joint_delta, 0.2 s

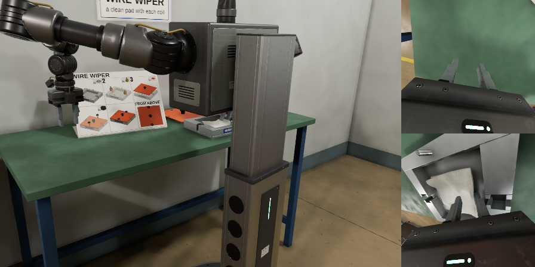R joints 88 79 -114 126 -49 1 -42, 341 -363 41, 4 42 -91, -11 -90 -42, 30. L joints 111 51 -120 113 -73 7 -30, 471 370 137, 0 0 -100, -1 -100 0, 44. Torso joints 783. Base. Camera -685 864 481, 66 -68 -31, -71 -70 2

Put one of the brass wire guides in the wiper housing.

R560516538542396509553500 L500500500499500500499500 B500500500
